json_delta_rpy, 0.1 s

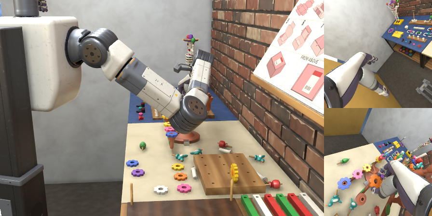R 498 -401 203, -1 0 -100, 75 66 -1, 23, tips 15 20 124, 15 71 125, 7 45 63, -10 43 56, -22 42 51. L 549 299 587, 0 0 -100, -100 0 0, 96, tips 15 12 123, 21 -106 124, 4 -106 125, -13 -107 122, -28 -104 102. Base. Camera -920 -696 601, 93 26 -28, 27 -96 -1

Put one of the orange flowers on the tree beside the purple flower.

{"right": {"position": {"x": 1.6, "y": -2.3, "z": -0.6}, "grip": 0.09}}
